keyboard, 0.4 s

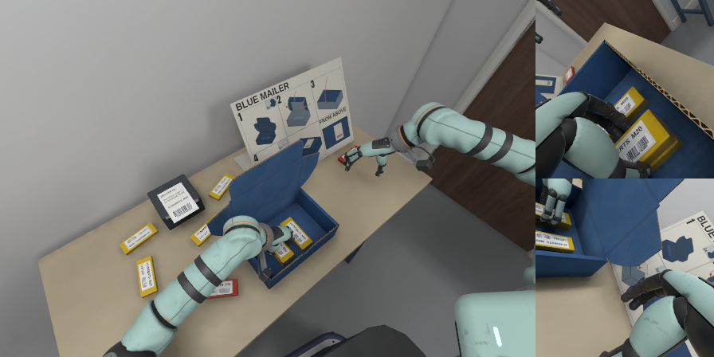R 256 542 432, 0 100 0, -96 0 29, 68, tips 13 -1 105, 18 79 106, 3 79 105. L 28 663 260, 0 100 0, -79 0 -62, 35, tips 13 -15 104, 18 -63 105, 3 -63 105. Base. Camera 695, -1 80 60, 100 1 0

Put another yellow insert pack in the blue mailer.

L> r2 z3 thumb -1 16 3 index 0 -12 2 middle 0 -8 2
